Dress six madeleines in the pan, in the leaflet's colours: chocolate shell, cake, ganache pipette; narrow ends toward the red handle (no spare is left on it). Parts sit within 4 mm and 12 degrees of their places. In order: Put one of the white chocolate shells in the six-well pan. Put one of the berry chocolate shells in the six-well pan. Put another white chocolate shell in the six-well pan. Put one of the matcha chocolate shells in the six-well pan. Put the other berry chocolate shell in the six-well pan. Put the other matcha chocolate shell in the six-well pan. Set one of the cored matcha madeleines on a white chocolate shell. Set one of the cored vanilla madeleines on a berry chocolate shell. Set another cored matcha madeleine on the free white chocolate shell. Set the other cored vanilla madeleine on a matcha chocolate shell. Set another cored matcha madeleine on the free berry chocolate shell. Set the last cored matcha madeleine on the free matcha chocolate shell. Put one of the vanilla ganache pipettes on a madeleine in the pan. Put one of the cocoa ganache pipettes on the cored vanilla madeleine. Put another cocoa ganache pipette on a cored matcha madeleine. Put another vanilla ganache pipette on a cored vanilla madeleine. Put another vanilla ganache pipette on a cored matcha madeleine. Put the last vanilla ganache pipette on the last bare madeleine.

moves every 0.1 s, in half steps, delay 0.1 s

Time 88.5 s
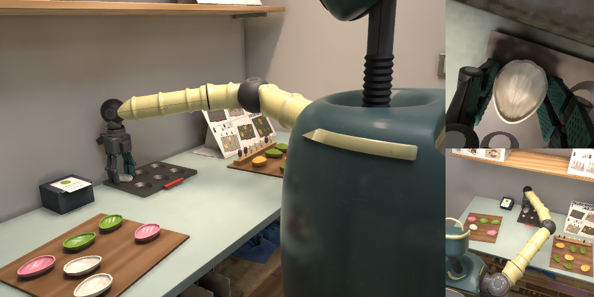C517 R405618578500600500561500579057e524550567

R499500498
hold
hold
hold
R500484500
R501466497502502499500
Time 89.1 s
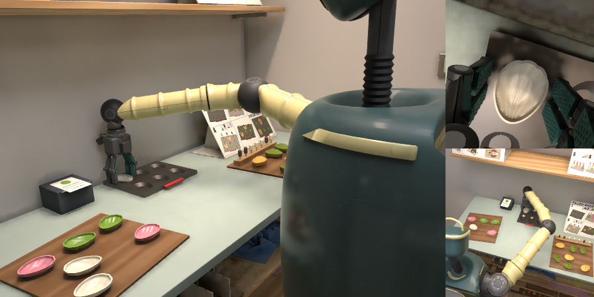C517 R405618577500600500562500579071e524550567

R506442487502506499500
R511426471500510500500
R523428443500518500500
R533442414500528500500
R541466395500536500500
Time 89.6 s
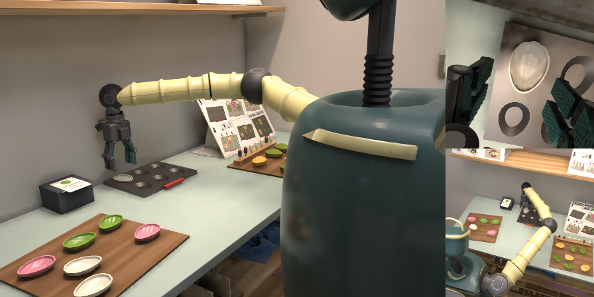C517 R406605573500600500566500575071e527542567

R544484387498540501500
R546496384497542499500
R546500384497542499500
R547502381499542498500e512484500
R548500383499542498500e508482498
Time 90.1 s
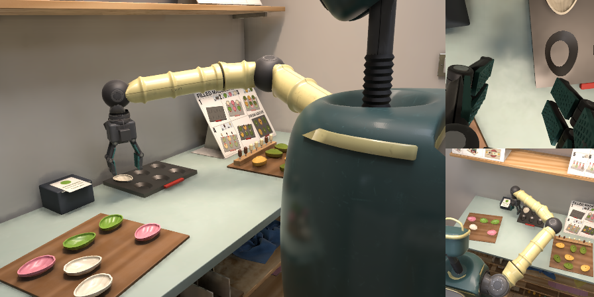C517 R419598541499600501590501544071e536533569

R548502383497542499500
R547500381497542499500
R545502382497542499500
R543502383497542499500
R545508382497542499500
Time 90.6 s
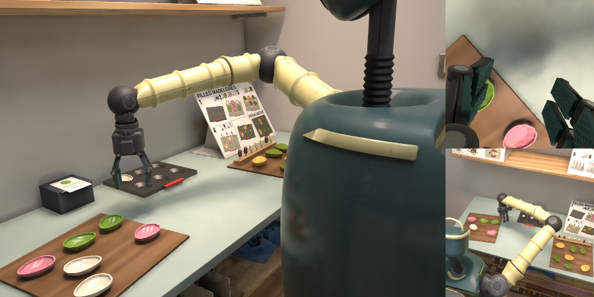C517 R432598509499600501600501505071e536526566

R545514389497540499500
R538526406497538499500
R528532428497532499500
R517528453497524499500
R511520471499514498500
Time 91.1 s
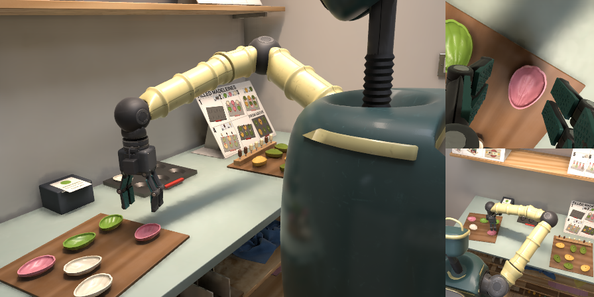C517 R443602483499600501596501472071e530519560

R505510488499506498500
hold
R499500498
hold
hold
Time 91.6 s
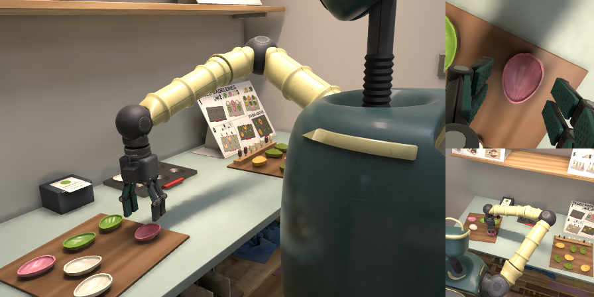C517 R445606478500600500593500463071e528519559

hold
R503510501500502500500e500510504
R504522500e500514507
R503534498500502500500e494518506
R503542498
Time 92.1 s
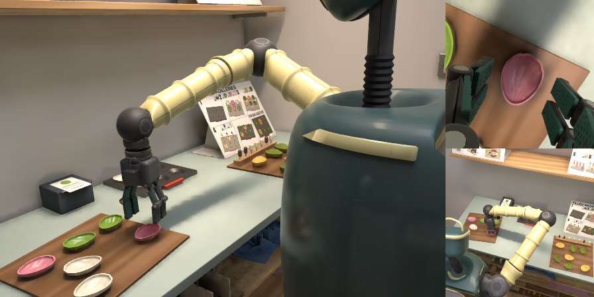C517 R445608478500600500593500462071e528520559

R503538498
R502528499
R500516500
R500508500
hold
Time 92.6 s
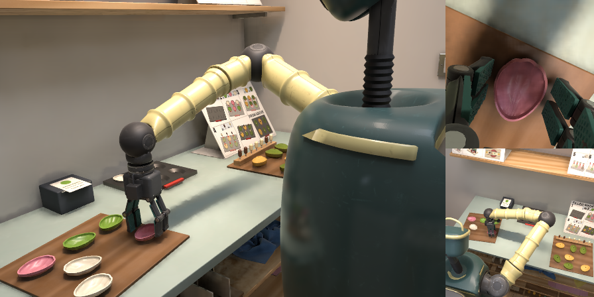C517 R445617478500600500592500462071e525524560

hold
R500500500500500500484
hold
hold
R499500498
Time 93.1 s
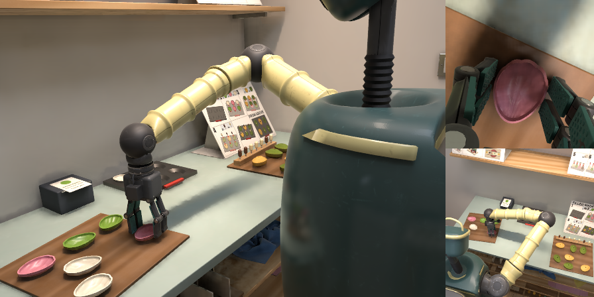C517 R445617478500600500592500462058e526524560

hold
hold
hold
R500486500
R501468502
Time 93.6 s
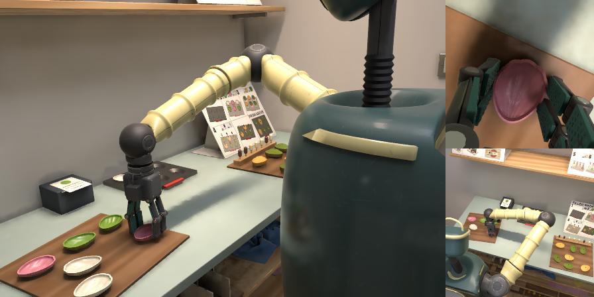C517 R445617478500600500592500462057e525524560

R499442510500498500500
R493422525500492500500
R487424554500484500500
R480436581500474500500
R475460605500468500500
